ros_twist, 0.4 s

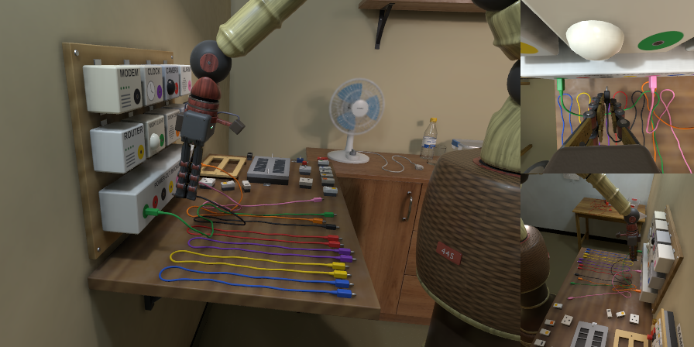R 720 -276 127, 17 -9 -98, -46 -89 0, 11. Base. Camera 859 451 405, -38 -87 -31, -92 38 4

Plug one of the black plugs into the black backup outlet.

twist: {linear: {x: 0.015, y: -0.007, z: -0.002}, angular: {x: 0.00, y: 0.00, z: 0.00}}
gripper: {position: 0.000}
cmd_vel: {linear: {x: 0.000, y: 0.000}, angular: {z: 0.000}}
